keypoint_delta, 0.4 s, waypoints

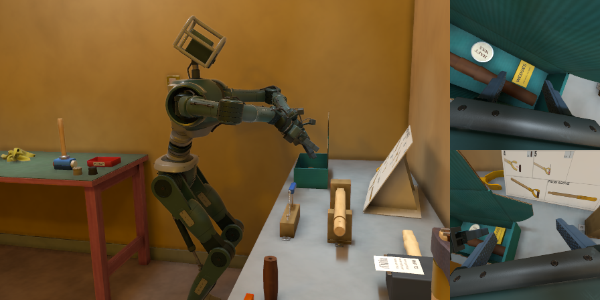R 345 328 1687, 76 65 9, 12 0 -99, 110. L 387 408 1857, 48 86 -16, -3 -16 -99, 68. Base. Camera 533, -1 19 98, 100 3 0

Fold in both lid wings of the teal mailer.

R538514509493494511509496514 L495463554551462495455526472 B500500500
